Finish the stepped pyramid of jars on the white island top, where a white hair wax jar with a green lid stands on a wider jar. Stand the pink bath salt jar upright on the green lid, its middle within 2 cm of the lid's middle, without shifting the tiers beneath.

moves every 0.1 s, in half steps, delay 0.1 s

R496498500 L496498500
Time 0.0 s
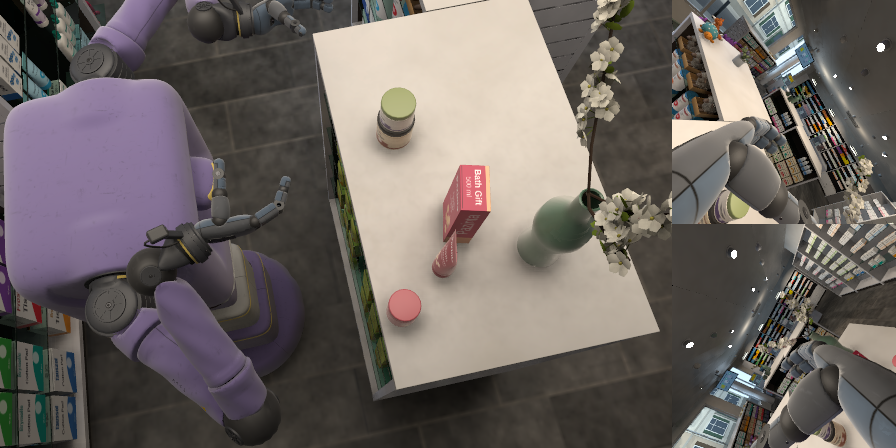C571 R465693333528484595595518475082t517489604i526592607m507592607e461740248 L486717425588491454454471416083t517511604i526408607m507408607e411743486

R506502496498500500500
R522512491494502502500
R537528483490504502500
R553542476486504504500
R565552470482506507500
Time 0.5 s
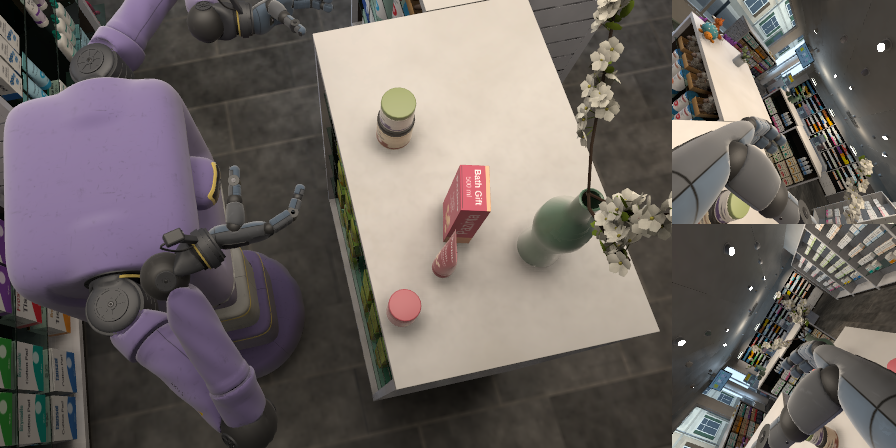C571 R473700330530491595594518471082t517489604i526592607m507592607e457747243 L486717425588491454454471416083t517511604i526408607m507408607e411743487

R569556468478508507500
R571562466476508507500
R569564464474508509500
R565564464474508509500
R561566462474508509500
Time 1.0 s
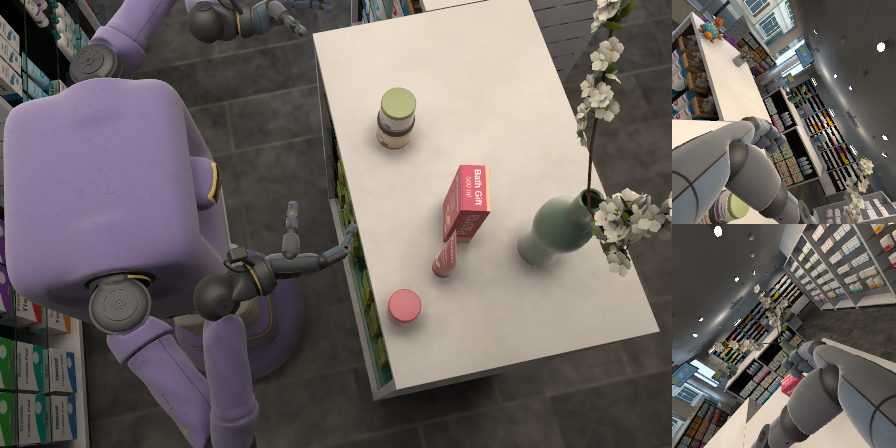C571 R493718320537515592590517461082t517489604i526592607m507592607e447755233 L486717425588491454454471416083t517511604i526408607m507408607e411743487

R559570460472510509500
R555572460472510509500
R551574458472508509500
R547574458472508507500
R545576458472510507500
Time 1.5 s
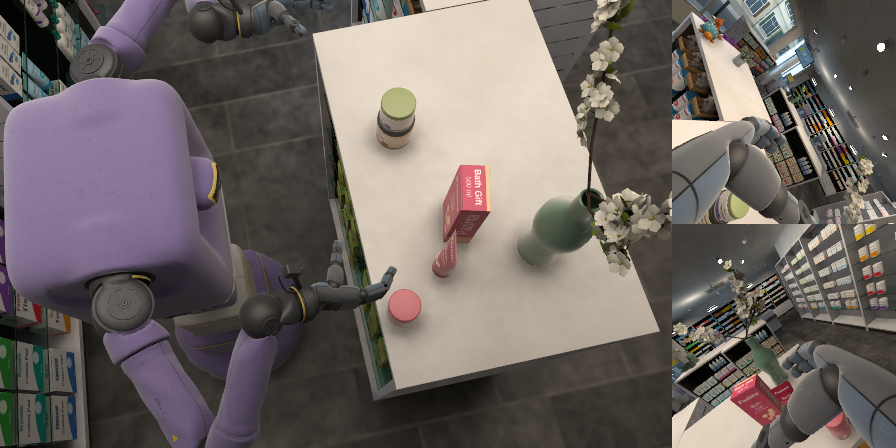C571 R509739308542541581585513450082t517489604i526592607m507592607e441758229 L486717425588491454454471416083t517511604i526408607m507408607e411743487

R539578457472510509500
R535584457474510509500
R531584459476508509500
R525586463474508509500
R519590465474508507500
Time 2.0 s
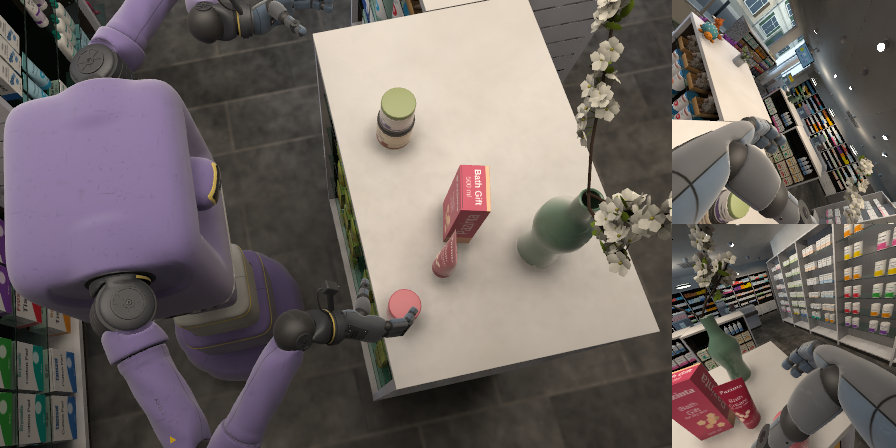C571 R520763296543563564580506440082t517489604i526592607m507592607e438761227 L486717425588491454454471416083t517511604i526408607m507408607e411743487

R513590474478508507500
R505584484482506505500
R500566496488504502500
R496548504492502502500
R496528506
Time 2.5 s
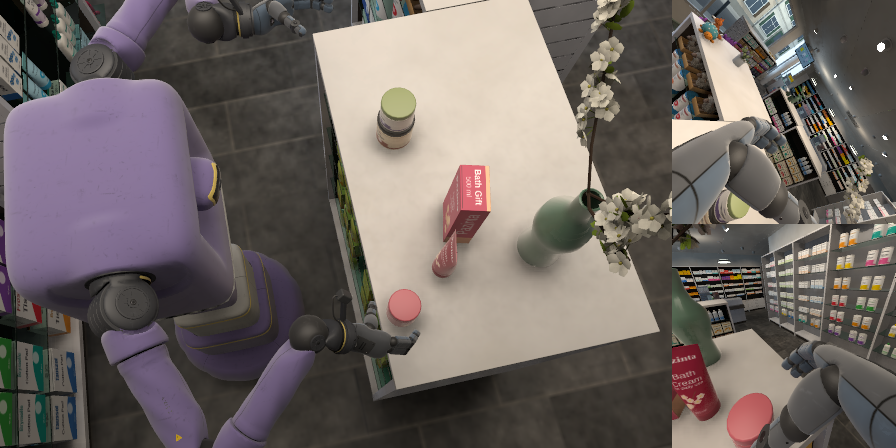C571 R522784292543574552577500436082t517489604i526592607m507592607e437766228 L486717425588491454454471416083t517511604i526408607m507408607e411743486

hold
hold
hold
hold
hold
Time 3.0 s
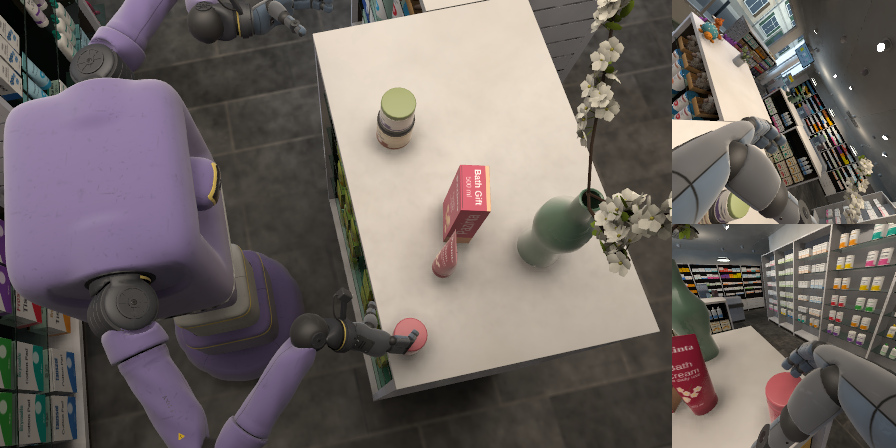C571 R522786293543574552577500436082t517489604i526592607m507592607e438766228 L486717425588491454454471416083t517511604i526408607m507408607e411743486

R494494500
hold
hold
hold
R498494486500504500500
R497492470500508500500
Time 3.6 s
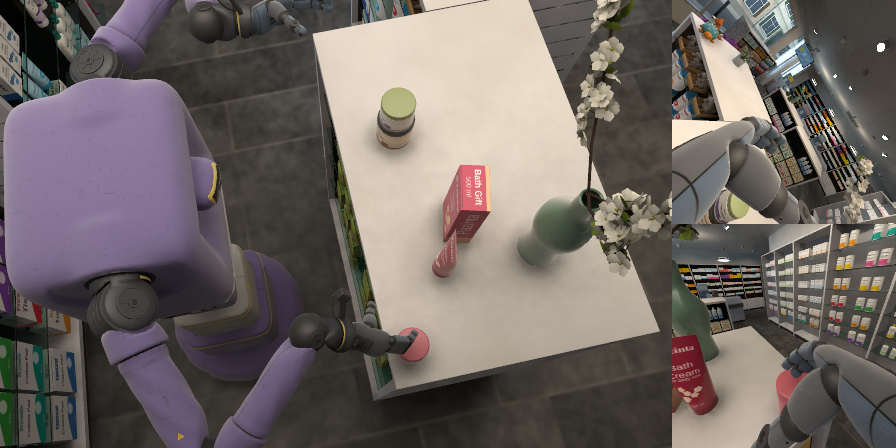C571 R522785293543574552577500436082t517489604i526592607m507592607e437766227 L486717425588491454454471416083t517511604i526408607m507408607e411743486

R496490454500512500500
R496490444500516500500
R498492438500516500500
R502496442500516500500
R505506462500512500500
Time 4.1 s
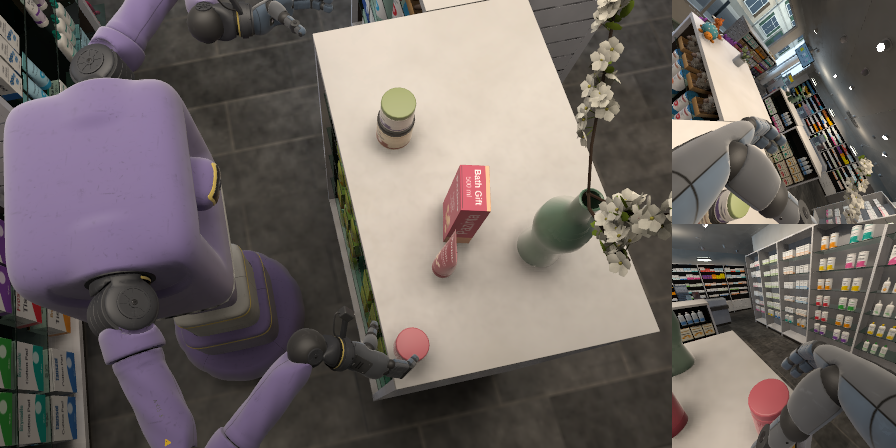C571 R522784278549574546568500427082t517489604i526592607m507592607e430760223 L486717425588491454454471416083t517511604i526408607m507408607e411743487

R507512480500508500500
R504508494
hold
hold
hold
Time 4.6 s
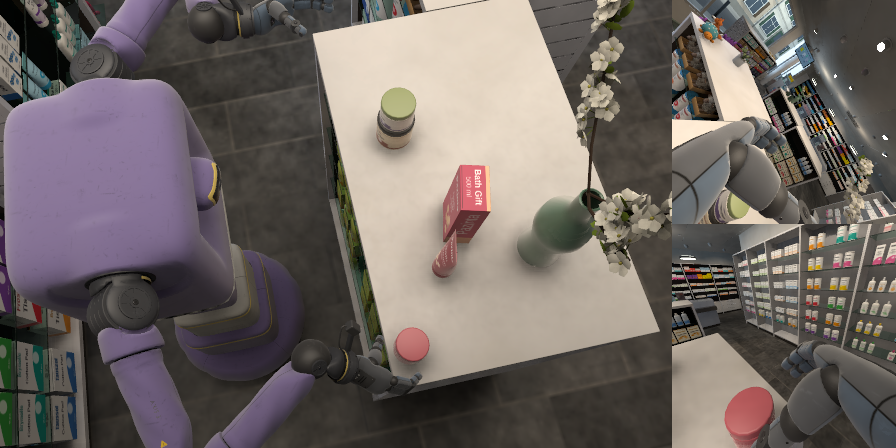C571 R524786274551574543564500423082t517489604i526592607m507592607e430761223 L487717425588491454454471416083t517511604i526408607m507408607e411743486

R496498500
hold
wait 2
R502512508
R511528518
R519540525
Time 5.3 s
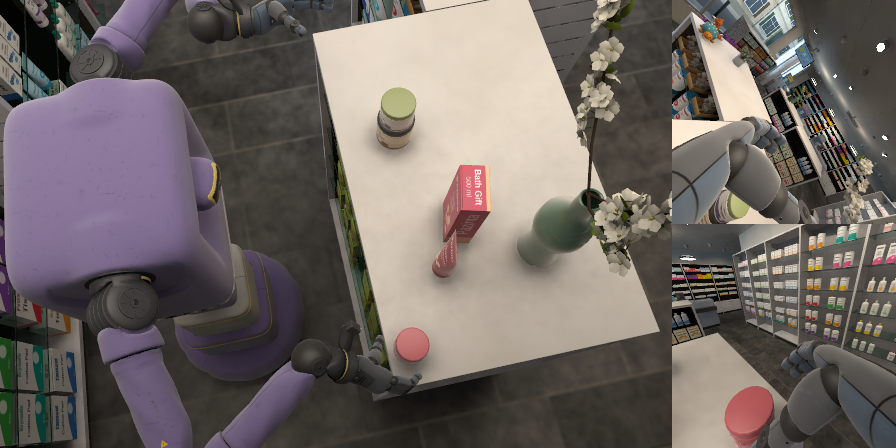C571 R525788275551574543564500423082t517489604i526592607m507592607e432763224 L486717425588491454454471416083t517511604i526408607m507408607e411743486

R523546529498498500500e533530523
R523540527e531526523
R519530521e525526521
R515526518e519528519
R510520514t500504501i500495500m500495500e517522517
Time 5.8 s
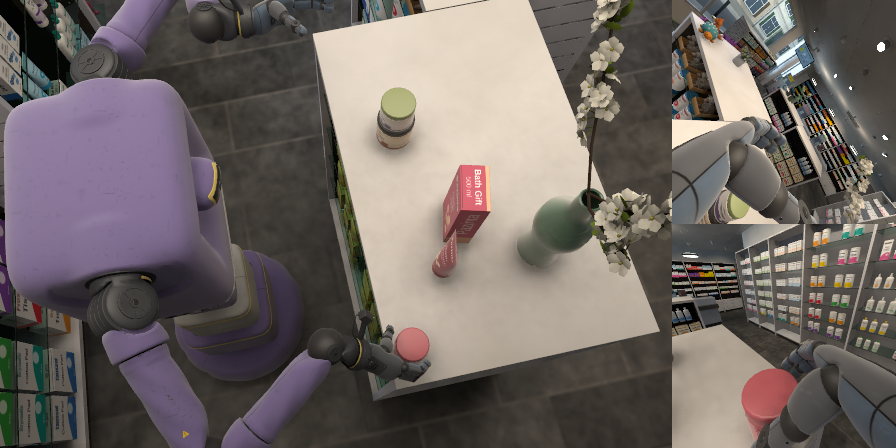C571 R531799282551574543565500424082t517489604i526592607m507592607e439771230 L487717425588491454454471416083t517511604i526408607m507408607e411743486

R508514510
R504508508i500495500m500495500
R500502504t500507501i500495500m500495500
Ri500495500m500495500
Rt500505500i500495500m500495500
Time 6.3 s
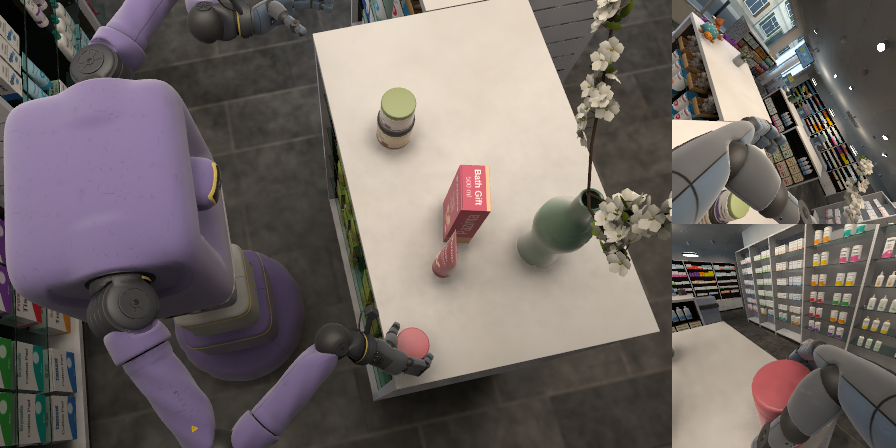C571 R534803284551574543565500424073t517496606i526585607m507585607e441773232 L486717425588491454454471416083t517511604i526408607m507408607e411743487

Rt500504500i500495500m500501500
Rt500503500i500495500m500501500
Rt500504500i500495500m500502500
Rt500504500
Rt500499500
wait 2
Rt500505500i500497500m500498500
Rt500517500i500488500m500494500
Rt501528498i500481498m500490500
Rt502531497i500478498m500488500
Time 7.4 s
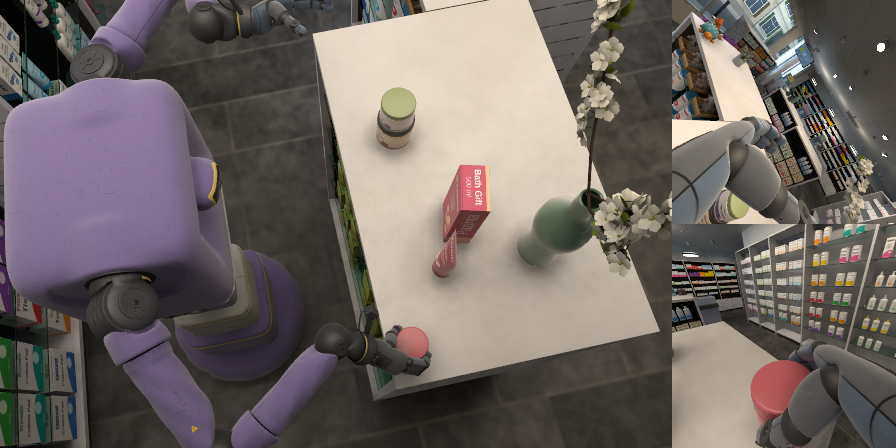C571 R534803284551574543565500424062t517503606i526581607m507581607e441773232 L486717425588491454454471416083t517511604i526408607m507408607e411743487

Rt502531496i500477497m500487499
Ri500477497
R496488502
R496474502
R496454506
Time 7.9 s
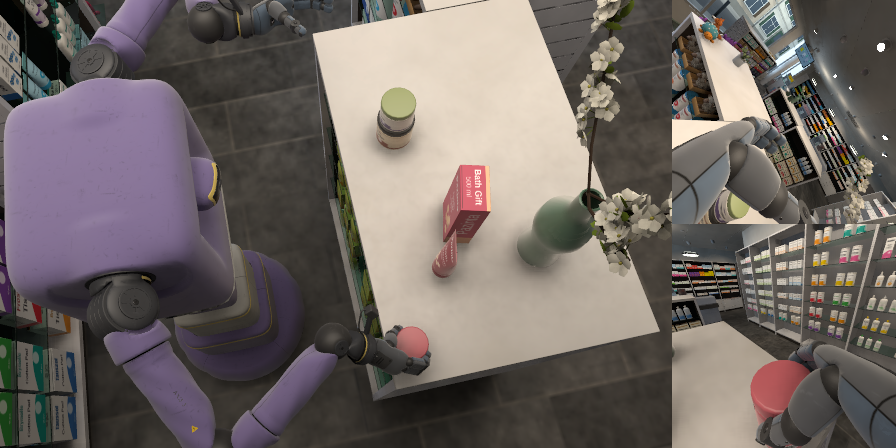C571 R533801284551574543565500424061t518504606i526580607m507580607e441772232 L487717425588491454454471416083t517511604i526408607m507408607e411743487

R492438514
R489426530
R484416549500498500500
R480416563500494500500
R478424573500488500500
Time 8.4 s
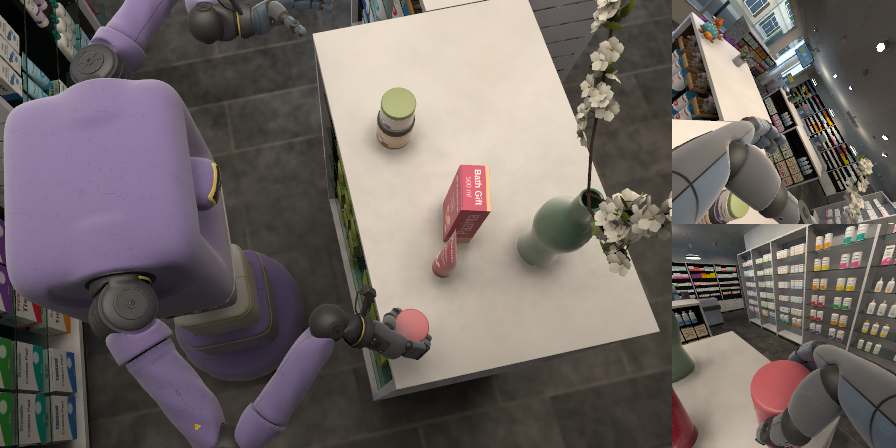C571 R531782294550574544566500425061t518504606i526580607m507580607e447769236 L486717425588491454454471416083t517511604i526408607m507408607e411743487

R479434583500486500500
R479440587500486498500
R479446593500484498500t500531495
R479452595500482500500
R481458595500482500500
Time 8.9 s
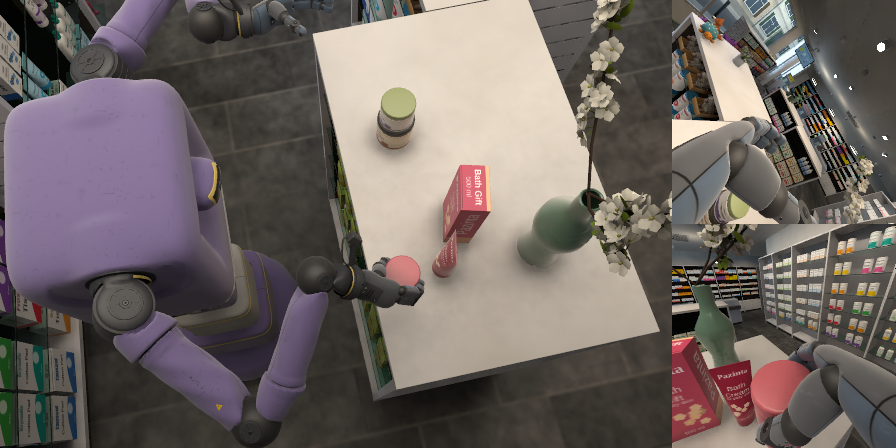C571 R526767318543574551577500436061t517504606i526580607m507580607e460768249 L487717425589491454454471416083t517511604i526408607m507408607e411743486

R483462597500484500500
R485464599500484500500
R487468598500482500500
R489472600502480498500
R494476602502482498500
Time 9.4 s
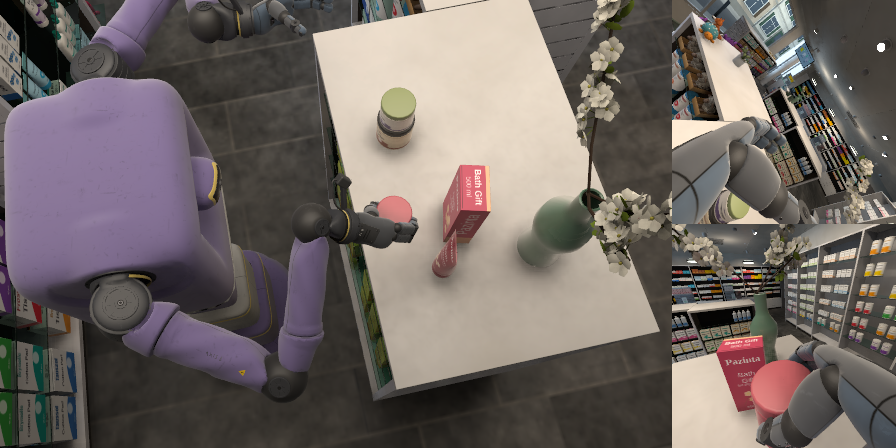C571 R523759346534574558586500449061t517504606i526580607m507580607e471764269 L486717425589491454454471416083t517511604i526408607m507408607e411743486

R498480602500482500500
R499482600500482500500
R501484600500482500500
R505488600500482498500e509488586
R507490602502482498500e503490582
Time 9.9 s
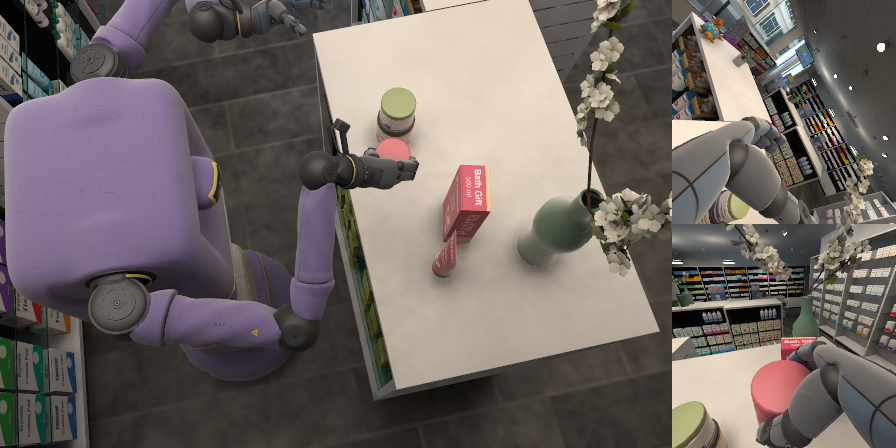C571 R524755375524574563594500465061t517504606i526580607m507580607e476759291 L486717425589491454454471416083t517511604i526408607m507408607e411743487

R509494602502484500500e501466576
R511496598500486498500e498446568
R513500596500486498500e493462576
R513500592502486500500e483478585 Le502502500
R511504586502486500500e479478581
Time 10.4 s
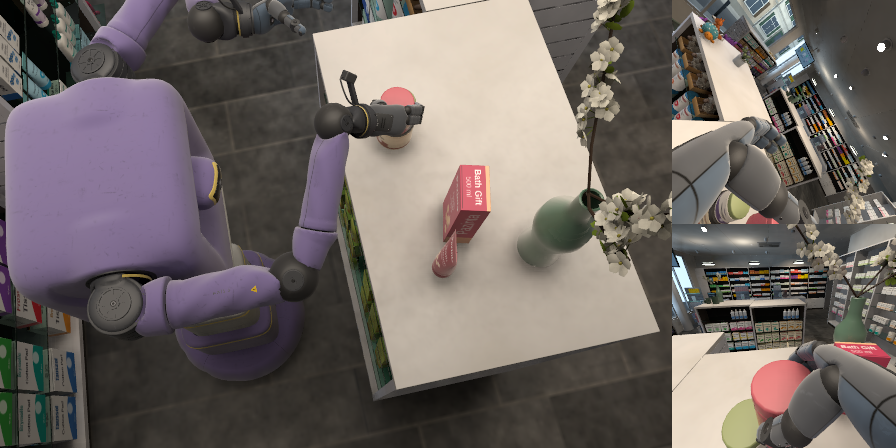C571 R528756404514574566598500479061t517504606i526580607m507580607e474750313 L486717425588491454454471416083t517511604i526408607m507408607e411743486

R508504570500490498500e476468565
R506500548500494498500e480468553
R503496524e485480531
R500498504502500500500
hold
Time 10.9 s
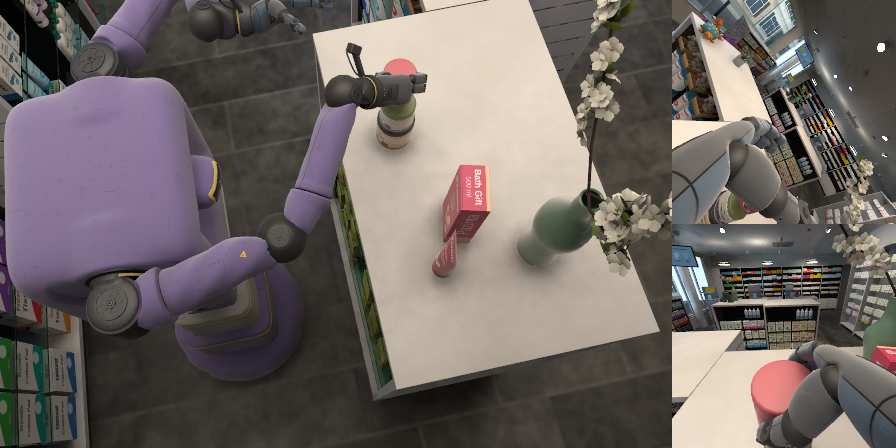C571 R530757417510574566599500485061t517504606i526580607m507580607e470744324 L486717426588491454454471416083t517511604i526408607m507408607e411743486

hold
hold
hold
hold
R498494492
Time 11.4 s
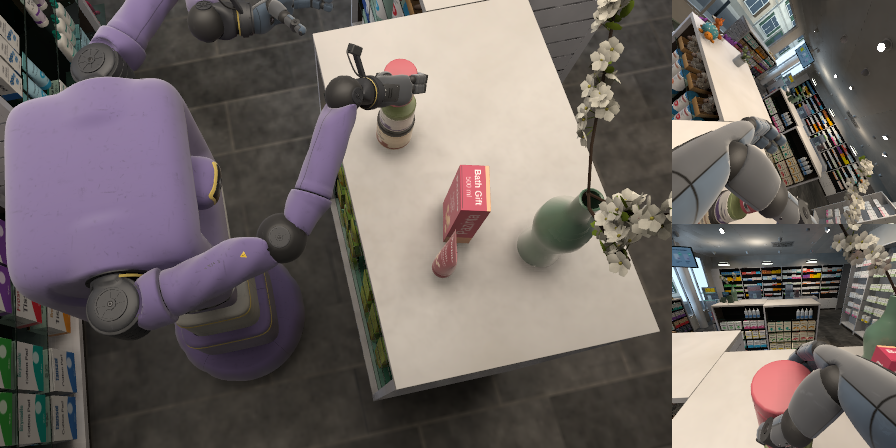C571 R530757417510574567599500485061t517504606i526580607m507580607e470744324 L486717426588491454454471416083t517511604i526408607m507408607e411743486

hold
hold
hold
R496496496
R496498496
R498508494e500500498
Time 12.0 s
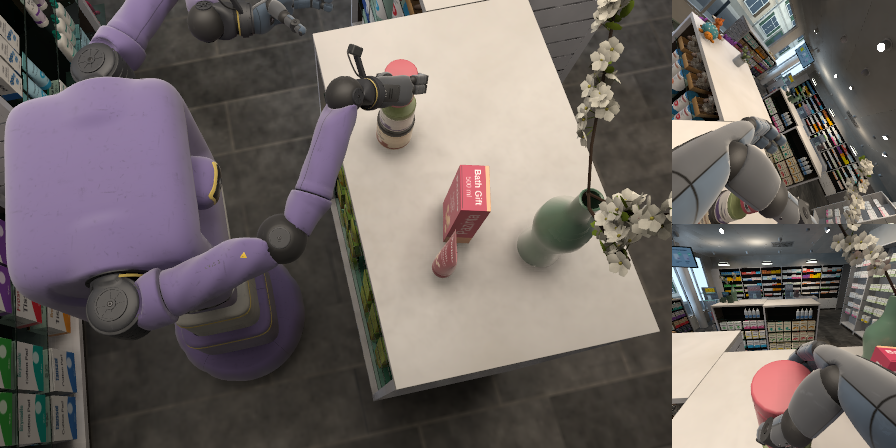C571 R530757416510574567599500485061t517504606i526580607m507580607e470744324 L486717425588491454454471416083t517511604i526408607m507408607e411743486

R500518494e500498494
R502520494e500498496 L498496494
R500518494
R498516494e502502502
R496512496e500498502
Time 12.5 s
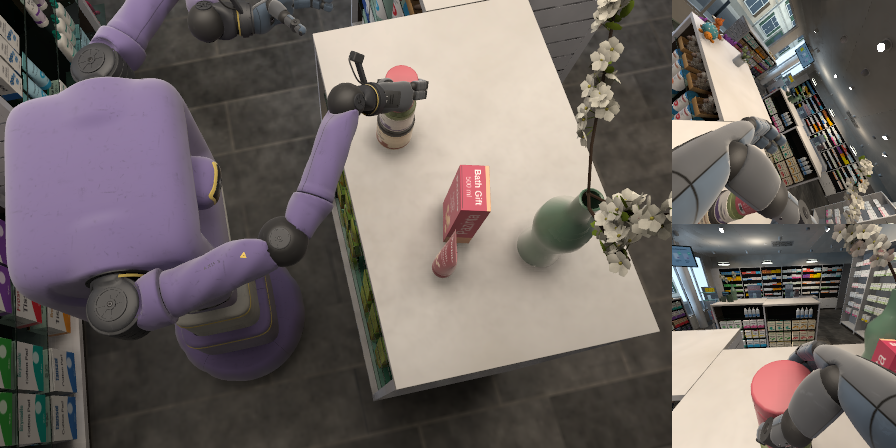C571 R531764416510574566599500485061t517504606i526580607m507580607e471744323 L486717425588491454454471416083t517511604i526408607m507408607e411743486

R496502496500500498500e498494500
Re498500500
R498496494
hold
hold
